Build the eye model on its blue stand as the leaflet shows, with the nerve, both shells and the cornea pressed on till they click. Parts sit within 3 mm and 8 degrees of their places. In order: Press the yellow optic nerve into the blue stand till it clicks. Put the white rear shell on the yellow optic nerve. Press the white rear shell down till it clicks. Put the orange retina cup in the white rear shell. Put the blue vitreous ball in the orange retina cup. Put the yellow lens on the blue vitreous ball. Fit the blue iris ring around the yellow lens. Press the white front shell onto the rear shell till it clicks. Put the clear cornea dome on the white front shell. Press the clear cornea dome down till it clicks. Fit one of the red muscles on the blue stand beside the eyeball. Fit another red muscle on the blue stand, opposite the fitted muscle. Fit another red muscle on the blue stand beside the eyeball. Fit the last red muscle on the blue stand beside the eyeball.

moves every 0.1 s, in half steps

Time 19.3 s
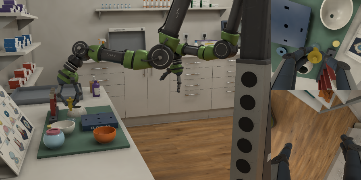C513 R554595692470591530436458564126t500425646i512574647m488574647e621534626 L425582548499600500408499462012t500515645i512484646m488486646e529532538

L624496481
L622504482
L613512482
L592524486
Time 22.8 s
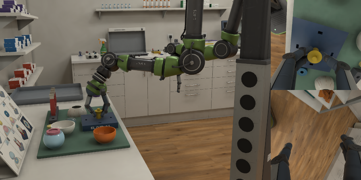C513 R554595692470591530436458564126t500425646i512574647m488574647e620534626 L456594544500600500408500462013t500515645i512484647m488486646e557537533

L503508499
Lt500492498i500508497m500506498
L503498499t500491497i500509497
Lm500507498
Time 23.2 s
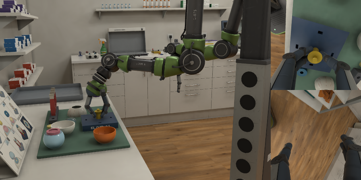C513 R554595692470591530436458564126t500425646i512574647m488574647e620534626 L456595544500600500408500462012t500515645i512485646m488486646e557537533

hold
hold
Li500509497
hold
Lt500488495i500511496m500508497
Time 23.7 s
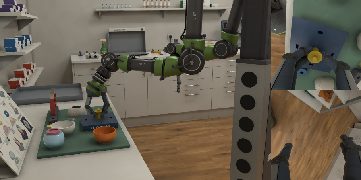C513 R554595692470591530436458564126t500425646i512574647m488574647e620534626 L456594544500600500408500462012t500515645i512485646m488487646e557537533

L503504499t500480491i500517493m500515494
L503508499t500473485i500523489m500521490
L503512497t500472484i500525488m500522489
L503516497t500469481i500528486m500525487
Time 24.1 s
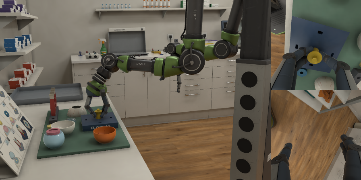C513 R554595692470591530436458564126t500425646i512574647m488574647e620534626 L456595544499600500408500462010t500514644i512485646m488488646e557537533

L503520497t500466478i500530484m500527485
L503524497t500465477i500532483m500528485
hold
Li500531484m500529484
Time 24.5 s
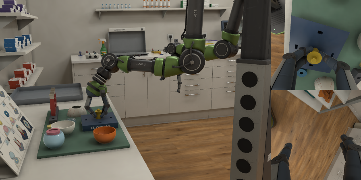C513 R555595692470591530436458564126t500425646i512574647m488574647e620534626 L456595544499600500408499462009t500513643i512485646m488488645e557537533

hold
hold
L505526498
L505530498
L505534498
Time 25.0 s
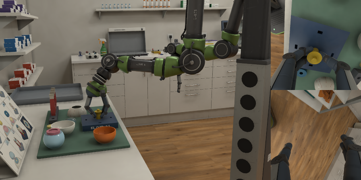C513 R555595692470591530436458564126t500425646i512574647m488574647e620534626 L456595545499600500408499462009t500513643i512485646m488488645e556537533

L505538498
L505542498
L505544498
hold
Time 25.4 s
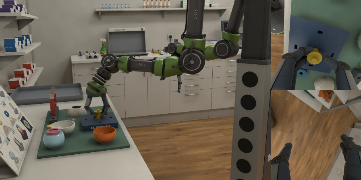C513 R555595692470591530436458564126t500425646i512574647m488574647e620534626 L456596545499600500408499462009t500513643i512485645m488488645e556536533

L505544498
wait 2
L505522498t500470482i500528488m500525488
L505504498t500475487i500523491m500521491
L505496498t500480491i500519494m500516494
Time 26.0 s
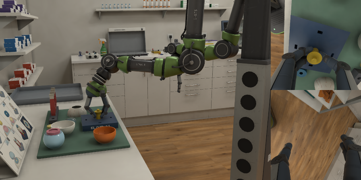C513 R555595692470591530436458564126t500425646i512574647m488574647e620534626 L456596545500600500408500462009t500513643i512485645m488488645e556537533

L505492498t500483493i500516495m500514495
Lt500485494i500515495m500512495
Lt500486494i500514495m500511495
Lt500488495i500511496m500509496
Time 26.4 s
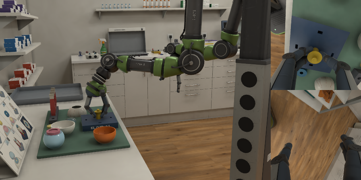C513 R554595692470591530436458564126t500425646i512574647m488574647e620535626 L456595545500600500408500462011t500514644i512485646m488487646e557537533

Lt500487495
hold
Lm500508497
hold
Lt500488496i500510497
Lt500494498i500505499m500504499
L503500497t500500499i500501500m500501500
Lt500501500i500499500m500499500
Lt500503500i500497500m500497500
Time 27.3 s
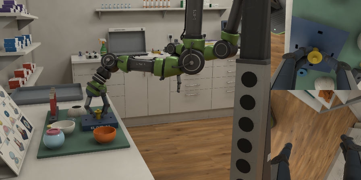C513 R554595692470591530436458564126t500425646i512574647m488574647e621534626 L456595545500600500408500462014t500516644i512484647m488487646e557537533

Lt500503500i500496500m500496500
Lt500508500i500491500m500490500
Lt500513501i500488500m500483500
Lm500487500
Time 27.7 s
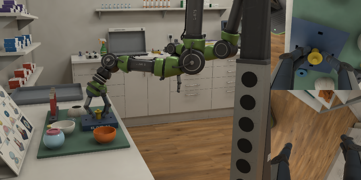C513 R554595692470591530436458564126t500425646i512574647m488574647e620534626 L456595544500600500408500462030t500524645i512476647m488477647e557537533

Lm500493500
hold
L502494501
L503472499
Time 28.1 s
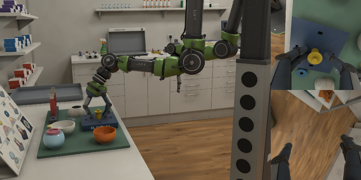C513 R554595692470591530436458564126t500425646i512574647m488574647e620534626 L456595544500600500408500462043t500531646i512470647m488470647e557537533

L501442498
L496412494500496500500
L487396485500492500500t500504500i500496500m500496500
L466400468500486500500t500513500i500487500m500488500
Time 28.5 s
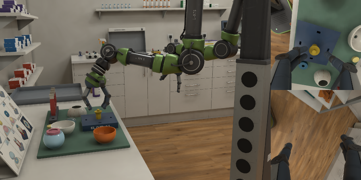C513 R554595692470591530436458564126t500425646i512574647m488574647e620534626 L455583543500600500408500460045t500531646i512470647m488470647e556537533

L445418447500480500500t500520500i500480500m500480500
L426452430500474500500t500525500i500474500m500474500
L416484419500470500500t500524500i500476500m500476500
L413512415500468500500
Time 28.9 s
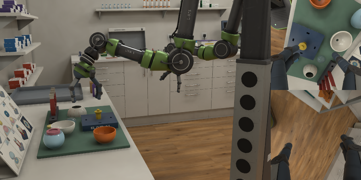C513 R554595692470591530436458564126t500425646i512574647m488574647e620534626 L444573533500600500415500448096t500557646i512444647m488444647e543536534

L412528417500470500500
L418542422500474500500
L427552428499478502500
L445558445499486502500
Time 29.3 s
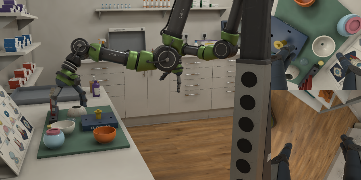C513 R554595692470591530436458564126t500425646i512574647m488574647e621534626 L429579520500600501424501435112t500565646i512436647m488437647e529532532

L463556464499492502500
L484540482
hold
hold
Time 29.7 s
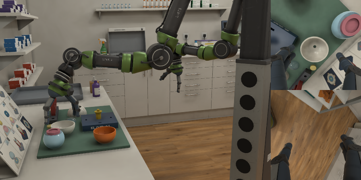C513 R554595692470591530436458564126t500425646i512574647m488574647e621534626 L424587515500600501427500432112t500565646i512436647m488437647e524531531

hold
hold
hold
L500510504
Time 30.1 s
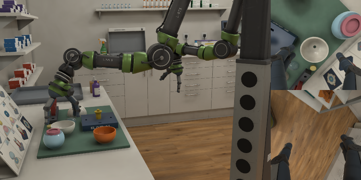C513 R554595692470591530436458564126t500425646i512574647m488574647e621534626 L425587515500600500426500432112t500565646i512436647m488437647e524531531

L499522508498500499500
L498532510
L500534511
L501530507
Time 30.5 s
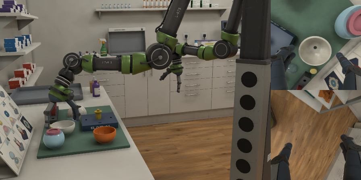C513 R554595692470591530436458564126t500425646i512574647m488574647e621534626 L424592517500600500427500432112t500565646i512436647m488437647e523530532

L500524504
L502516501
L502510501
hold
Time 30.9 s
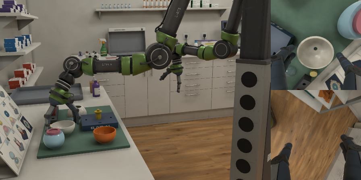C513 R554595692470591530436458564126t500425646i512574647m488574647e621534626 L424596517500600500426500432112t500565646i512436647m488437647e523530532

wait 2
Lt500497500i500503500m500503500
Lt500496500i500504500m500504500
hold
Lt500496500i500504500m500504500
Lt500496500i500504500m500504500
Li500504500m500504500
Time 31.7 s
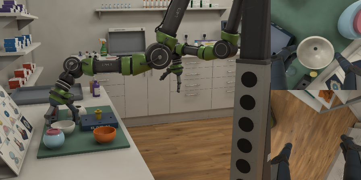C513 R554595692470591530436458564126t500425646i512574647m488574647e621534626 L424596517500600500426500432101t500560646i512442647m488442647e523530532

Lt500496500i500504500m500504500
Lt500496500i500504500m500504500
Lt500496500i500504500m500504500
Lt500496500i500504500m500504500
Lt500496500i500504500m500504500
Lt500501500i500504500m500499500
Lt500498500i500502500m500502500
Lt500492500i500505500m500506500
Lt500486500i500509500m500511500
Lt500486500i500510500
Lt500485500i500512500m500513500
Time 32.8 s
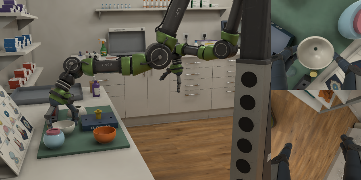C513 R554595692470591530436458564126t500425646i512574647m488574647e621534626 L424596517500600500426500432086t500552645i512449647m488449646e523530532

Li500513500
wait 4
L502496501
hold
hold
L505468502
L510440507
L528416521500504500500
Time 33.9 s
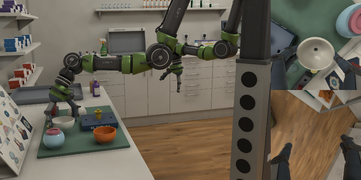C513 R554595692470591530436458564126t500425646i512574647m488574647e621534626 L424590518500600500426500432085t500551645i512450647m488449646e523531532

L551410538500508500500
L572416554500512500500
L585426566500516500500
L592442574500518500500
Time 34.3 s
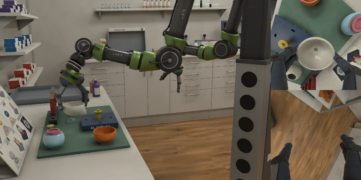C513 R554595692470591530436458564126t500425646i512574647m488574647e621534626 L434578525499600499423499437085t500551645i512450647m488449646e534534534

L597456578501518498500
L599470579501514498500
L594484574501512498500
L576506560
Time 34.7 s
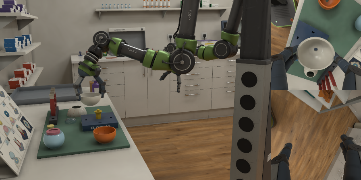C513 R554595692470591530436458564126t500425646i512574647m488574647e620534626 L451572540500600499417499445085t500551645i512450647m488449646e548536535

L555524544
L532524523501502498500
L515514511
hold
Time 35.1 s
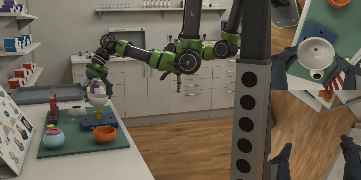C513 R554595692470591530436458564126t500425646i512574647m488574647e620534626 L457575545500600499416500446085t500551645i512450647m488449646e554537534

hold
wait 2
L502498496
L501500494501500503500
L499504493
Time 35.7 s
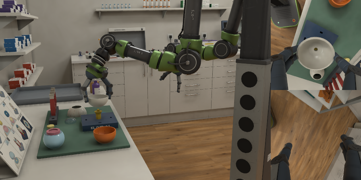C513 R554595692470591530436458564126t500425646i512574647m488574647e620534626 L457576544500600500416500446085t500551645i512450647m488449646e554537534

L500508496
L501510498
L503512499
L503512499
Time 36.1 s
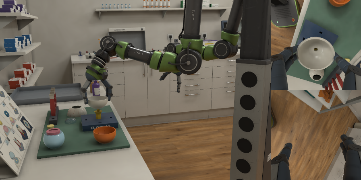C513 R554595692470591530436458564126t500425646i512574647m488574647e620534626 L456577544499600500416499446085t500551645i512450647m488449646e554537534

L503512499
L503510499
hold
L501506498
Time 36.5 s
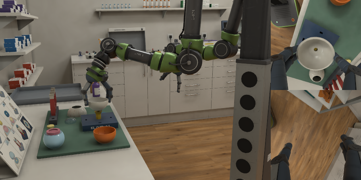C513 R554595692470591530436458564126t500425646i512574647m488574647e620534626 L457579544499600500416499446085t500551645i512450647m488449646e555537534

L501508498
L501508498
L501508498
L501506498
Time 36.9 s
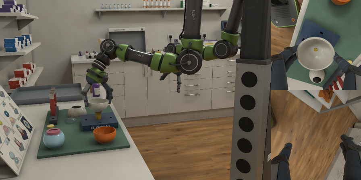C513 R554595692470591530436458564126t500425646i512574647m488574647e620534626 L457581544500600500416500446085t500551645i512450647m488449646e555537534

hold
hold
L501498498
hold
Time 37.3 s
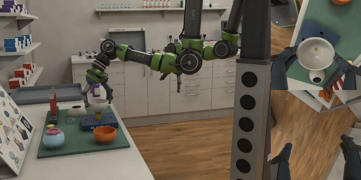C513 R554595692470591530436458564126t500425646i512574647m488574647e620534626 L457581544500600500416500446084t500551645i512450647m488449646e555537534

hold
hold
L501498498500500500500
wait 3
Lt500487500i500511500
